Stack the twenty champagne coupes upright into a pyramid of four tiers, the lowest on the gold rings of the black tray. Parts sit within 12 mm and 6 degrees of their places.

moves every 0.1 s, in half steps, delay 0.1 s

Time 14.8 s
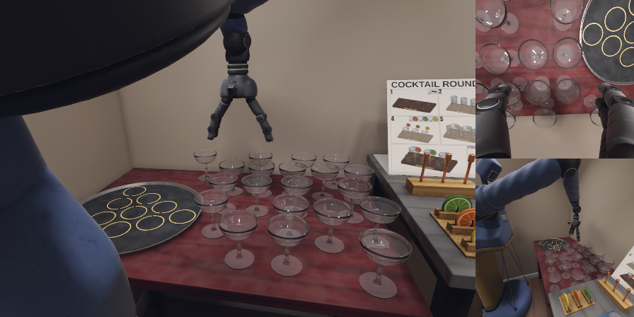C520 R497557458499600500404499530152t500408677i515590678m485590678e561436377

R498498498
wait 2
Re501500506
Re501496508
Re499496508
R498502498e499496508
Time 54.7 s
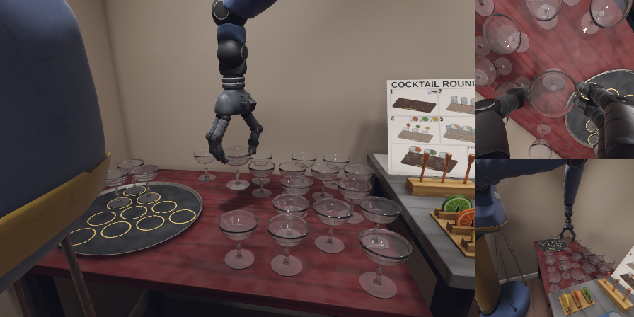C520 R491564438500600500416500446080t500444676i515546678m485547678e571427381

R403476499500502500500
R401476498e431494544
R401478498500502500500
R399476500500502500500
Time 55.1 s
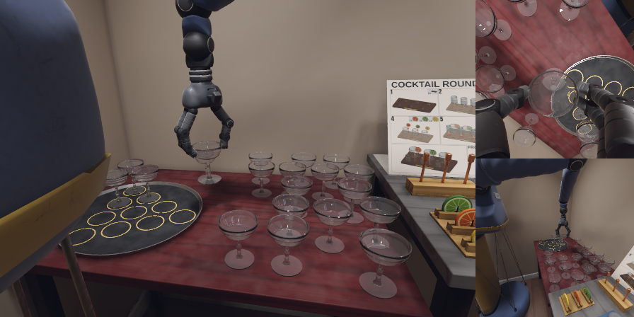C520 R470559438500600500415500448080t500444676i515546678m485547678e558426391

R401478500500502500500
R401478500500502500500e424498537
R401478500500502500500e422496535
R399478498500502502500e423498531
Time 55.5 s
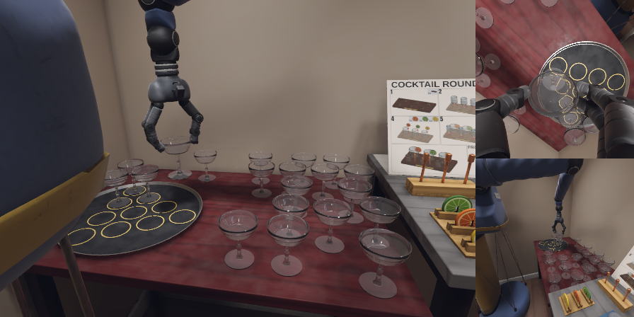C520 R448554438500600500414500449080t500444676i515546678m485547678e541425399

R401484498500504502500e423506529
R403498499e421512527
R405514499502502500500
R415542500502502500500
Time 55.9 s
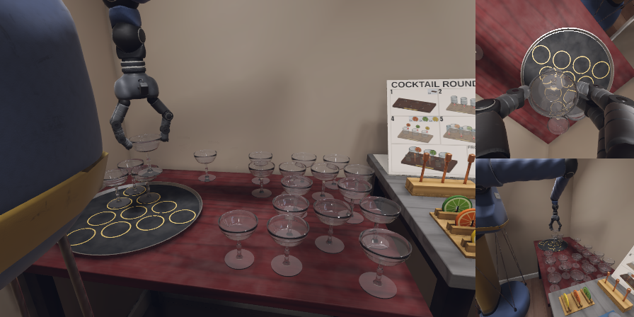C520 R427553438500600500413500451080t500444676i515546678m485547678e524425406

R431562499
R453578498500502502500
R473582498
R488574498502502500500e479550507
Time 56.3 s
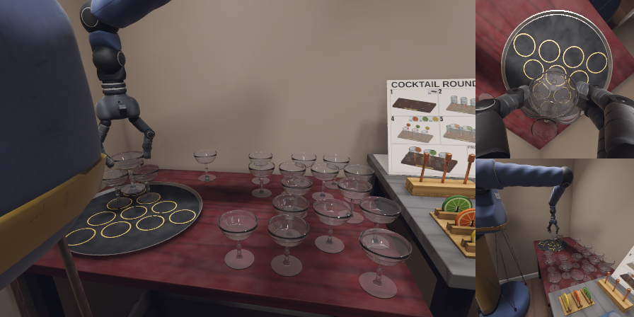C520 R414568438500600499412500453080t500444676i515546678m485547678e509435411

R494554499502502500500
R496526499
hold
R500496498
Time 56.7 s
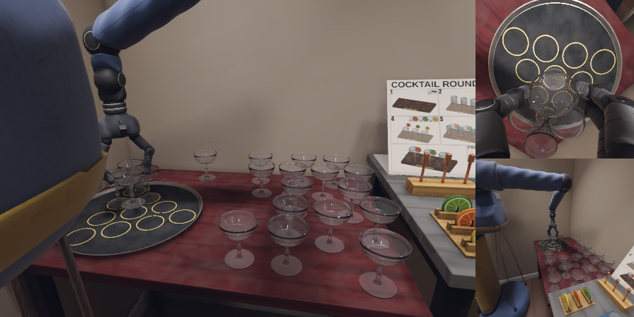C520 R413578438500600500412500453080t500444676i515546678m485547678e506444412

hold
R498500498
R495514497
R493526495
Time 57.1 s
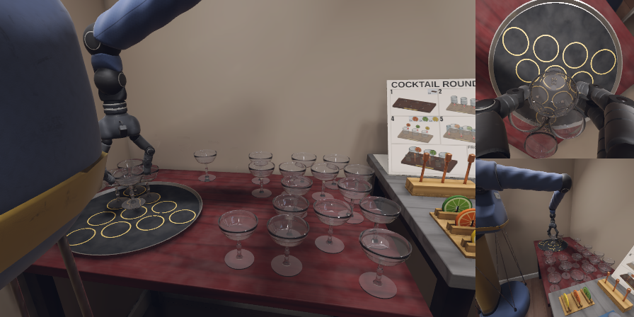C520 R413579438500600500412500453080t500444676i515546678m485547678e506444412

R494528497
R496524501
R498516498
R499510496
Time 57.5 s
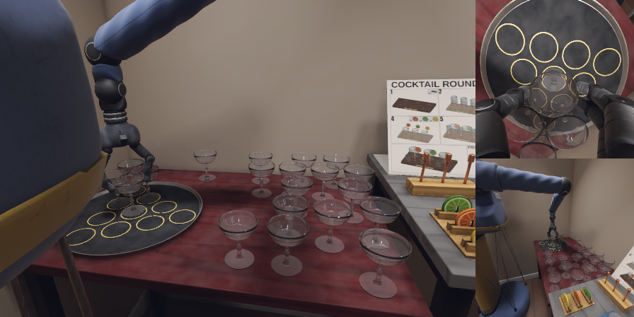C520 R412585438500600500412500453080t500444676i515546678m485547678e504448412

R500502498
hold
hold
R498498498
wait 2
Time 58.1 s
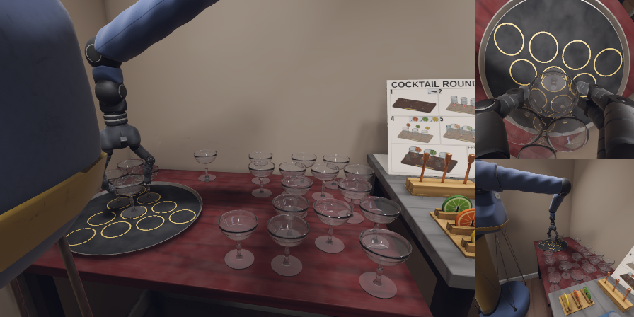C520 R412586438500600500412500453080t500444676i515546678m485547678e504449412

hold
R498496498
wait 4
R498498498t500505500i500496500m500496500
Rt500499500i500501500m500501500
Rt500498500i500502500m500502500
Rt500497500i500503500m500503500
Rt500497500i500504500m500504500
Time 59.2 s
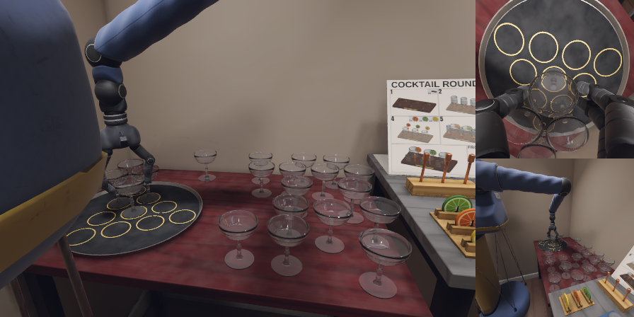C520 R412586438500600500412500453084t500442677i515548678m485549678e504449412

Rt500492500i500512500m500512500
Rt500492500i500513500m500512500
Rt500496500m500510500
hold
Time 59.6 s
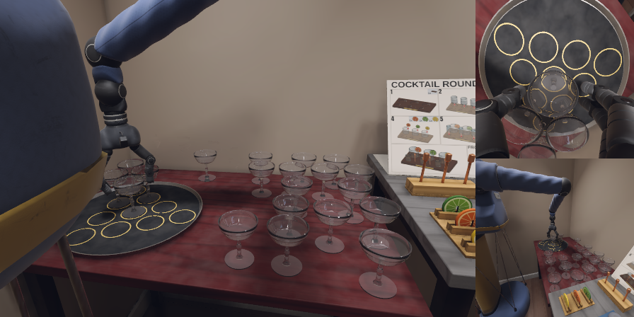C520 R412586438500600500412500453102t500435677i515559678m485559678e504449412

Rt500502500
Ri500501500
hold
R498486498
R500466498
R503442504500502500500
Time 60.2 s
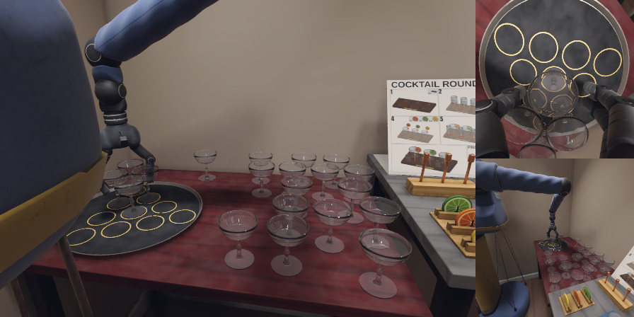C520 R412585438500600500412500453103t500436677i515562678m485562678e505449412

R508426513500504500500
R523432533500504498500
R540460555498504498500e518472496
R553482573500506500500e522484495
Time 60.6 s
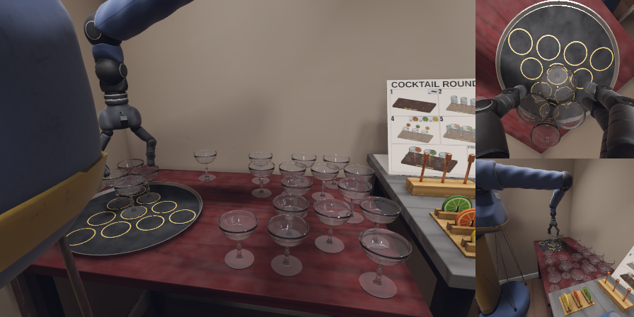C520 R415571442500600500411500455103t500436677i515562678m485562678e509440411

R559498579500506500500e522496495
R559502579500506500500
R557504577500506500500
R555500579502506500500
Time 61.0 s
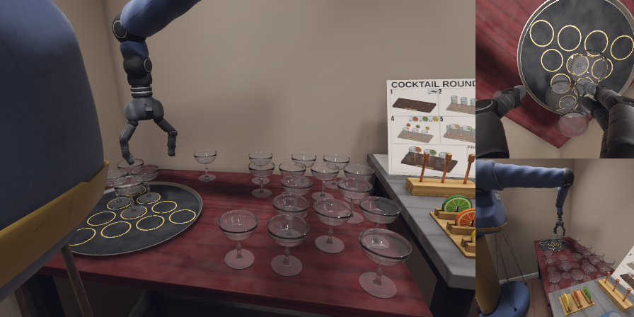C520 R428571458500600499409500459103t500436677i515562678m485562678e513438410

R557504577502506500500
R557504577502506500500e494508503
R557504577
R557506577502504498500
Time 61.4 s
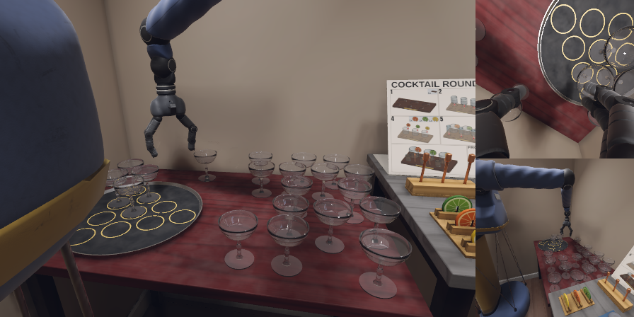C520 R441571476499600499407499463103t500436677i515562678m485562678e515440410

R557510575502506498500
R555506577504506499500
R555510573504506499500
R544514558
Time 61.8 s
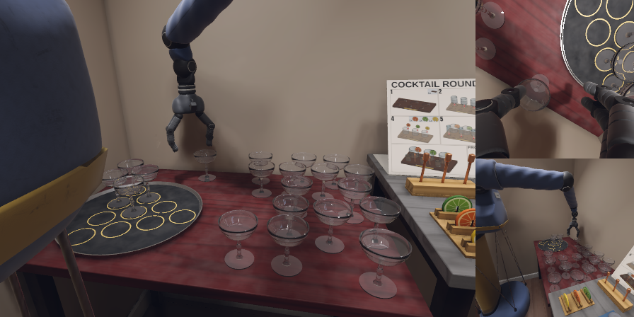C520 R454574494500600499406499467103t500436677i515562678m485562678e511443411

R532520544502504498500
R518516526
R503506508
hold
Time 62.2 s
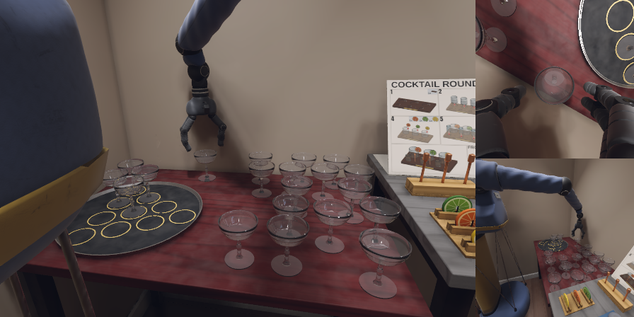C520 R462578504500600499405500470103t500436677i515562678m485562678e505449412

hold
hold
hold
hold
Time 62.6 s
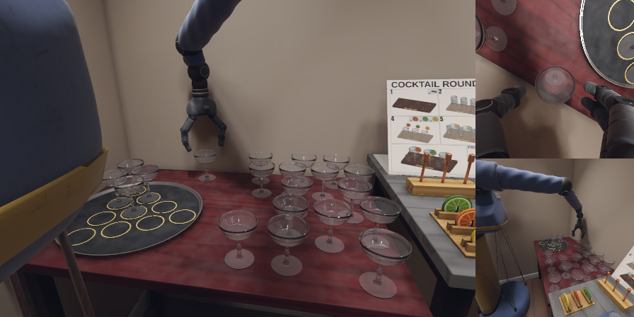C520 R462578504500600500405500470103t500436677i515562678m485562678e505449412

R497500496
hold
hold
R498500498t500501500i500499500m500499500
R499516496t500505500i500495500m500495500
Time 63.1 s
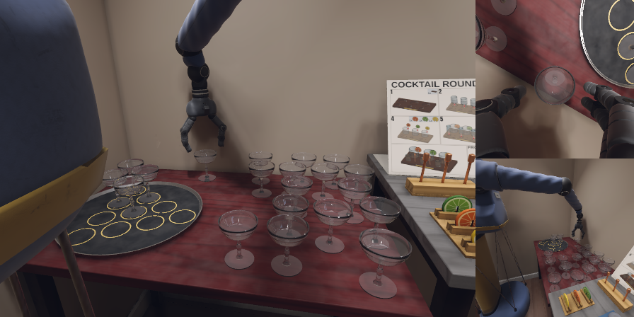C520 R462578504500600500405500470103t500436677i515562678m485562678e505449412

R501534492
R499538494i500495500m500495500
R497532496t500502500i500495500m500495500
R497518496t500502500i500495500m500495500
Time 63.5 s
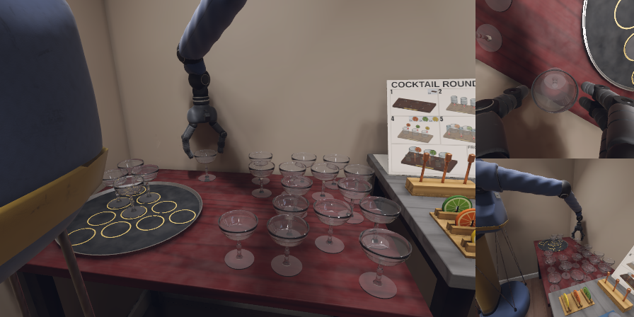C520 R462585504500600500405500470094t500441677i515557678m485557678e504453412

Rt500502500i500495500m500495500e488504500
Rt500503500i500495500m500495500
Rt500503500i500495500m500495500
Rt500504500i500495500m500495500
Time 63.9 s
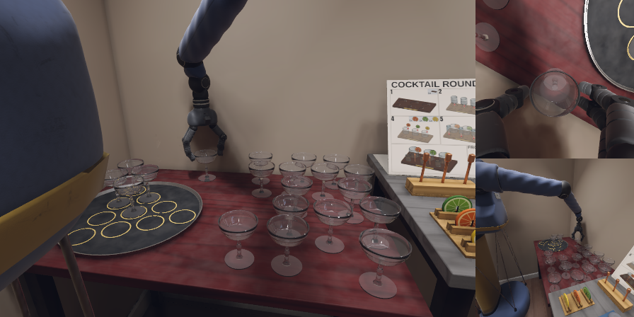C520 R463587503500600500405500470086t500443677i515552678m485552678e504454412

Rt500505500i500495500m500501500
Rt500500501i500499500m500501500
Rt500503500i500497500m500497500
Rt500507500i500494500m500493500
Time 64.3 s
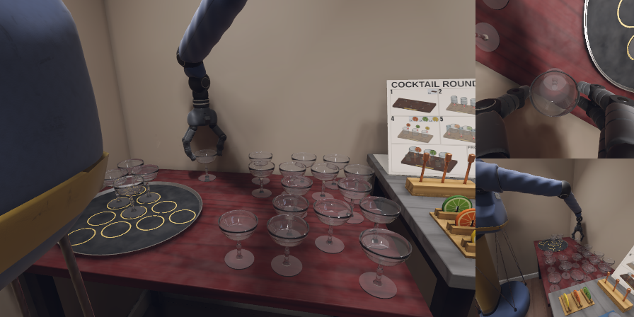C520 R463587503500600500405500470083t500445677i515549678m485552678e504454412

Rt500511499i500492499m500491499
hold
R498494498t500511499i500491499m500491499
R498476498
R497454494500498500500
R491438477500486500500
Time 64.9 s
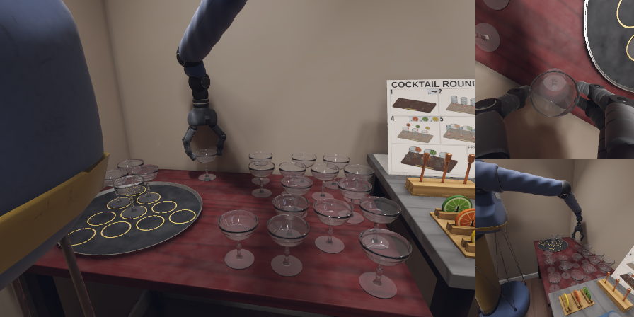C520 R462586503500600500405500470080t500446677i515548678m485549678e504453412

R480432456500472500500
R469436436498466500500
R463442422498464500500
R458450415498462500500e531446490
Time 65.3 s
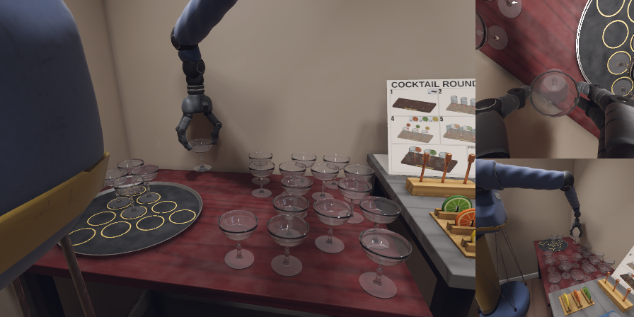C520 R459572495500600501411500453080t500446677i515548678m485549678e513440410

R458454413498462500500e521450491
R458456413498462500500e515456492
R458456413498462500500e515454490
R456454413498462500500e509454491
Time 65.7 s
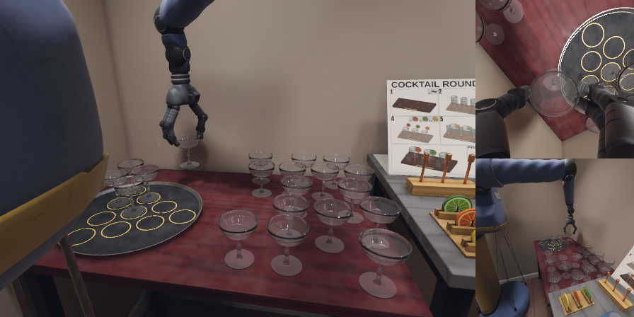C520 R450563477500600501428501430080t500446677i515548678m485550678e520427408

R455456411498464500500e505458491
R455464411498464500500
R458480415496462499500
R466524432496462499500
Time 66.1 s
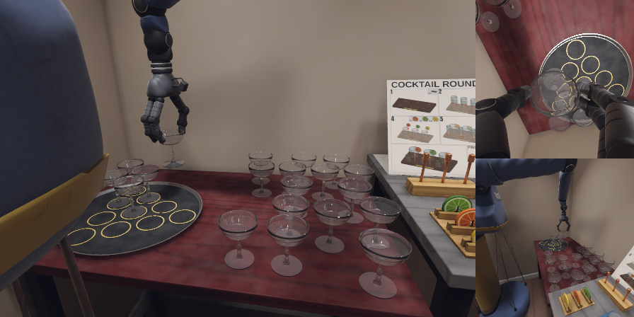C520 R441554458500600502450501413080t500446677i515548678m485549678e523417405

R476568455498462500500
R487590476498462500500e480548515
R492588485498464500500e474550516
R495572493500474500500e483542510
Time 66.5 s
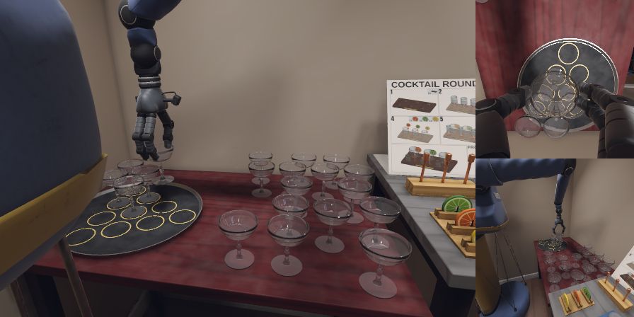C520 R436566447500600500478500402080t500446677i515548678m485550678e519422407

R497554494502482500500
R497526496
R498504498500498502500
hold
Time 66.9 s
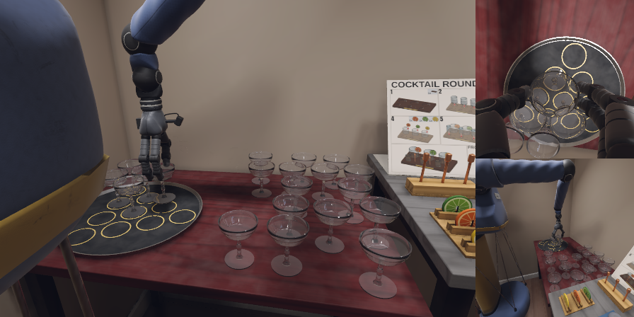C520 R435578446501600500493500400080t500446677i515548678m485550678e515428409

R498496498500500500500
R498500498
R498510498
R498522498
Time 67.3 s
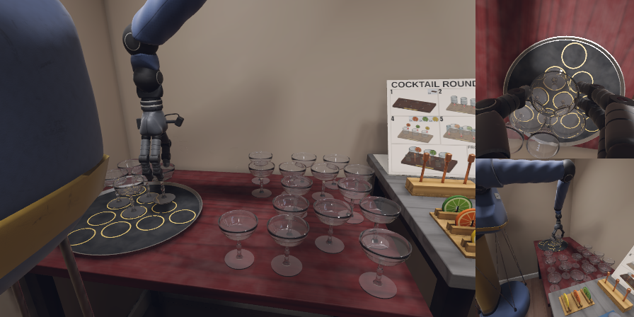C520 R435579446500600500493500400080t500446677i515548678m485550678e516429409

R498526498
R500522498
R499516496
R498508498
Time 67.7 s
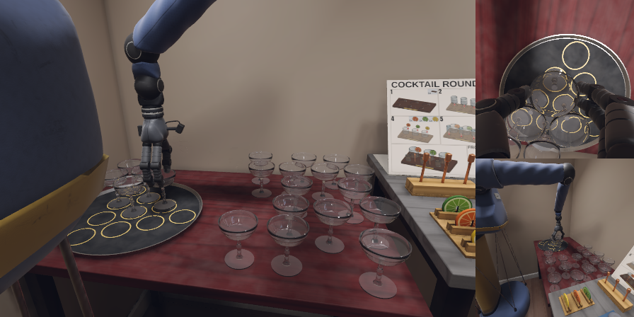C520 R435584446500600500493500400080t500446677i515548678m485550678e515433409

R498502498502500502500
hold
R498500498500500500500
hold
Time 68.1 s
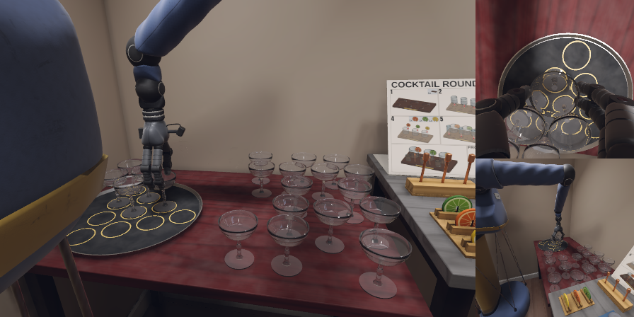C520 R436586446499600501493500400080t500447677i515548678m485550678e516434409

R498498498
hold
hold
hold
R498496498
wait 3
Ri500492499
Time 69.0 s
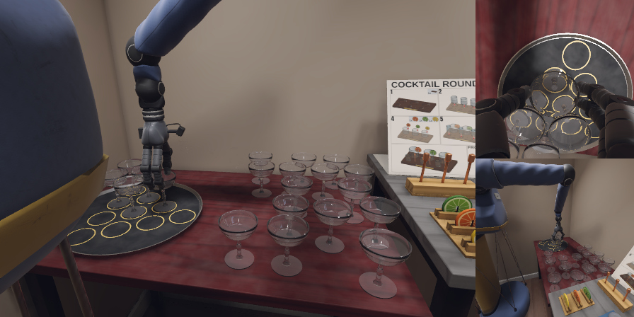C520 R435585446499600500493500400081t500446677i515548678m485550678e516434409

R498498498t500505500i500496500m500496500
Rt500499500i500501500m500501500
Rt500498500i500502500m500502500
Rt500497500i500503500m500503500
Rt500497500i500504500m500504500
Rt500492500i500510500m500509500
Ri500512500m500510500
hold
Ri500505500
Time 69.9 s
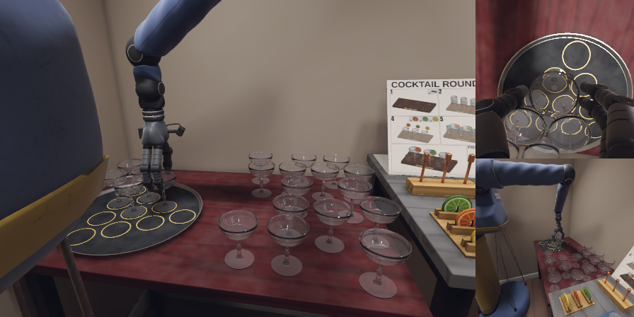C520 R435586446499600500493500400097t500438677i515558678m485558678e516434409

hold
hold
hold
R498484498
R498464498
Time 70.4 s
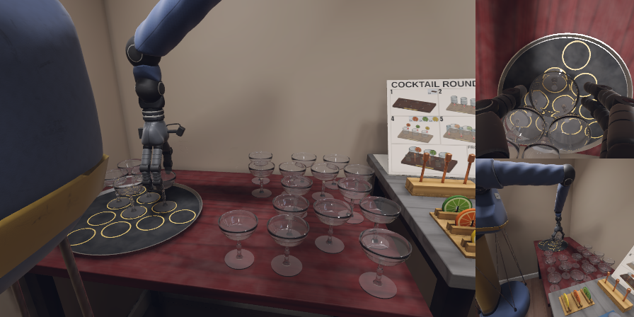C520 R435585446499600500493500400103t500436677i515562678m485562678e516434409

R503442494500508500500
R512428484500518498500
R532432465500526498500e546458482
R551450443498530498500
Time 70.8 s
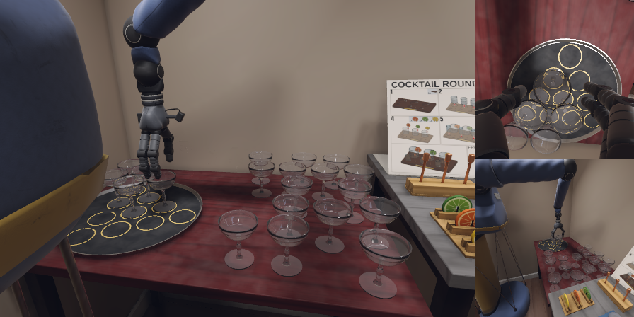C520 R438572444500600501484501401103t500436677i515562678m485562678e520427408

R565472428498532500500
R568490424500532500500
R568502424498530500500e577508469
R566508424498530498500e576506467
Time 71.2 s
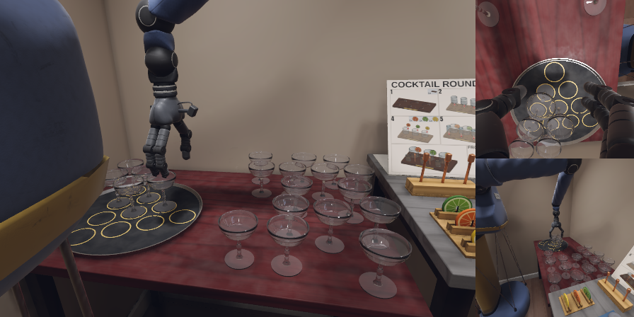C520 R452568428500600501461501408103t500436677i515562678m485562678e537423401

R566508424498530498500e578510463
R568510422498530498500e577514461
R570508424500530500500e581514455
R568510424500530500500e578516453
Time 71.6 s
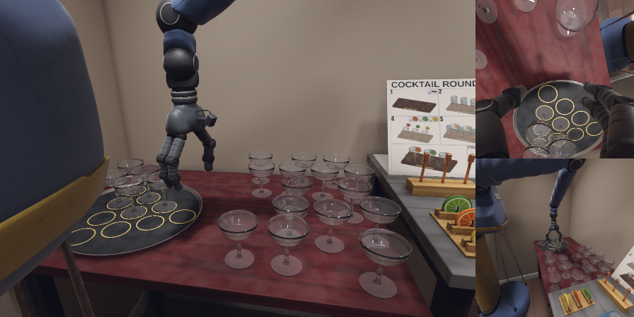C520 R467570412500600501441500420103t500436677i515562678m485562678e554425393

R568512422498530500500e578516449
R568510424498530498500
R565512426498530498500e584542438
R561516431498530500500e587562429
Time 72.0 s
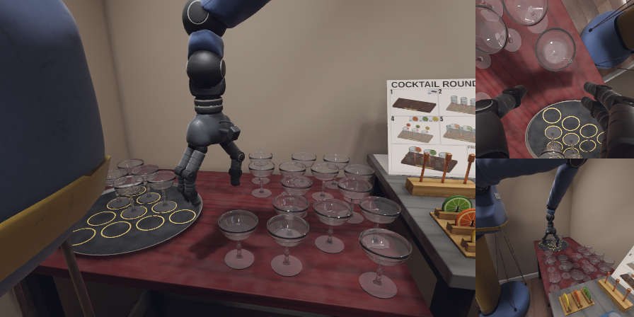C520 R483572395500600501423500436103t500436677i515562678m485562678e570427382

R553520442500526500500
R538524456500518498500
R520518473500510498500
hold
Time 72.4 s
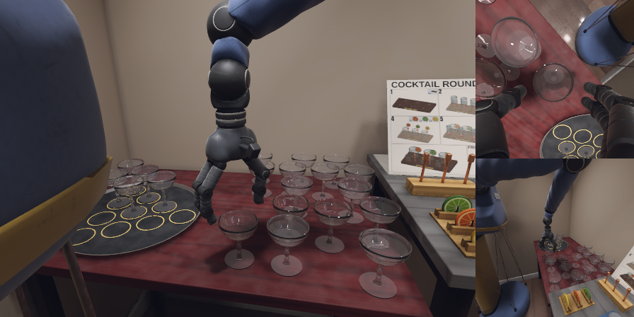C520 R494578384500600500414500450103t500436677i515562678m485562678e585437370

hold
R498498500
hold
hold
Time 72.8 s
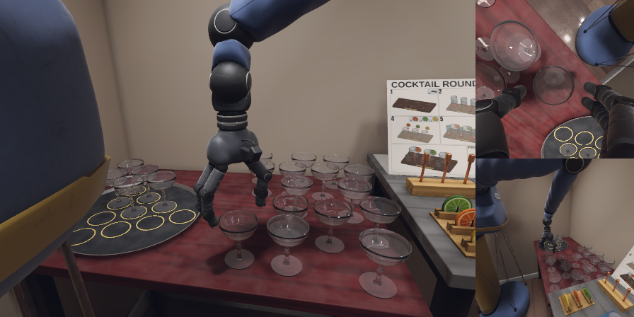C520 R494578384500600500413500450103t500436677i515562678m485562678e586438369

hold
R498496498
R498496500
hold
hold
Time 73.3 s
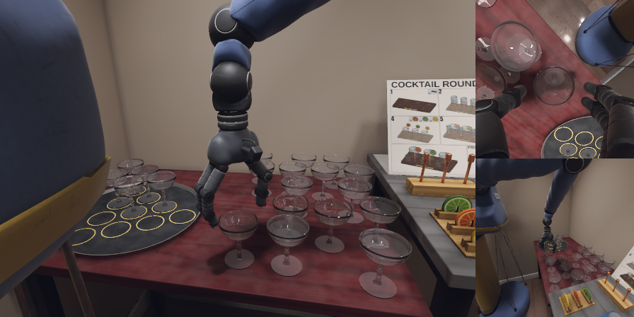C520 R494578384500600500413500450103t500436677i515562678m485562678e586438369

R500500498t500503500i500499500m500499500
R501516496t500508500i500495500m500495500
R503534494t500507500
R501538496t500503500i500495500m500495500
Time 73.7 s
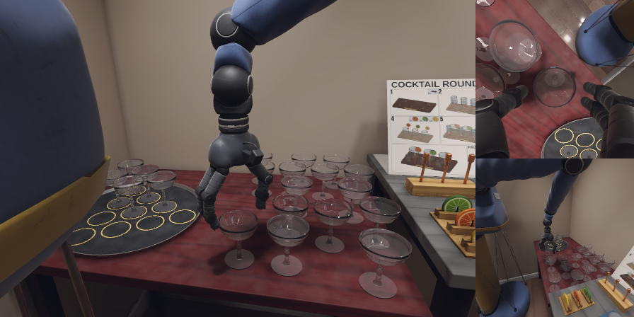C520 R495581383500600500413500450097t500441677i515560678m485560678e586439368

R500532498i500495500m500495500
R498518498i500495500m500495500
Rt500501500i500495500m500495500
Rt500503500i500495500m500495500
